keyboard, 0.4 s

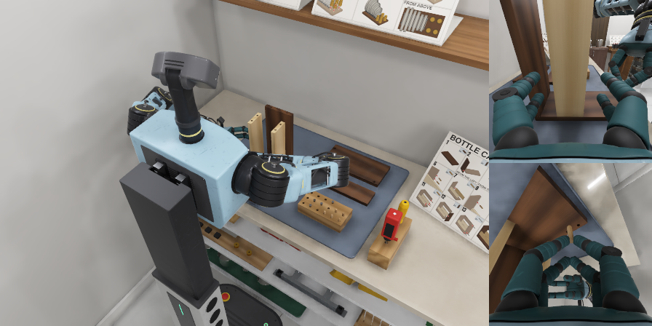R -98 1189 1109, -10 87 49, -97 1 -22, 3, tips 18 -8 132, 19 11 131, -19 5 130, -19 -7 130. L -88 1156 1270, 82 -2 -58, -58 2 -82, 86, tips 19 51 131, 19 -52 131, -19 -51 131, -19 51 131. Base. Camera 1291, -6 71 71, 100 8 0

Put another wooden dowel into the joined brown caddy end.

R> a4 f26 w41 q1 x3 index 1 -1 -1 middle 0 -1 0 ring 0 1 -1
